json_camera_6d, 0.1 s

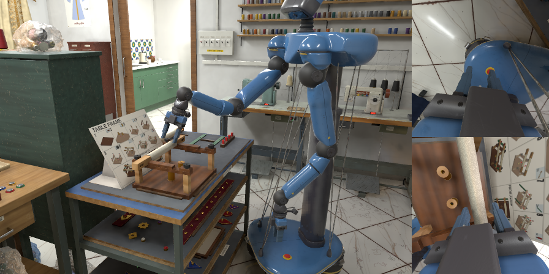R -176 6 1525, -34 93 14, -89 -37 28, 53. L 367 511 1617, 0 95 31, -12 -30 94, 38. Base. Camera 1436, 0 -95 -30
{"right": {"position": [-0.176, 0.006, 1.525], "rotation": [-0.313, 0.027, -0.949, -0.887, -0.365, 0.282], "gripper": 0.053}, "left": {"position": [0.367, 0.511, 1.617], "rotation": [-0.992, 0.037, -0.118, -0.124, -0.303, 0.945], "gripper": 0.038}, "base": [0.000, 0.000, 0.000]}

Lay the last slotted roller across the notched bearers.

{"right": {"position": [-0.174, -0.028, 1.539], "rotation": [-0.314, 0.027, -0.949, -0.888, -0.363, 0.283], "gripper": 0.053}, "left": {"position": [0.367, 0.511, 1.617], "rotation": [-0.992, 0.037, -0.119, -0.124, -0.303, 0.945], "gripper": 0.038}, "base": [0.000, 0.000, 0.000]}
